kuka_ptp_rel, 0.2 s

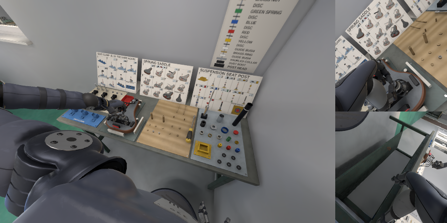R joints -50 12 -5 100 125 -31 135, 229 -164 702, 95 -2 -30, -5 98 -22, 96, tips 15 -12 123, 21 106 124, 4 106 125, -13 107 122, -28 104 102. L joints 44 112 -83 120 53 -17 44, 342 505 921, 0 0 -100, -100 -7 0, 0, tips 17 -36 106, 19 -57 108, 7 -44 72, -10 -40 64, -21 -39 57. Torso joints 739. Head 32 49. Camera 116 41 1448, 56 35 -75, 52 -85 0

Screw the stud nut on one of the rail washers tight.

R: PTP_REL {A1 -0.01, A2 -0.05, A3 0.01, A4 -0.03, A5 0.00, A6 -0.04, A7 -0.07}
L: PTP_REL {A1 4.20, A2 -0.26, A3 -3.00, A4 1.16, A5 -5.30, A6 -3.66, A7 7.17}
L: SET_thumb({thumb_x -0.4, thumb_y -1.9, thumb_z 0.0})
L: SET_index({index_x 1.0, index_y 1.1, index_z -0.1})
L: SET_middle({middle_x 0.1, middle_y -0.1, middle_z -2.6})
L: SET_ring({ring_x 0.0, ring_y 0.1, ring_z -2.3})
L: SET_little({little_x 0.7, little_y -0.1, little_z -2.3})
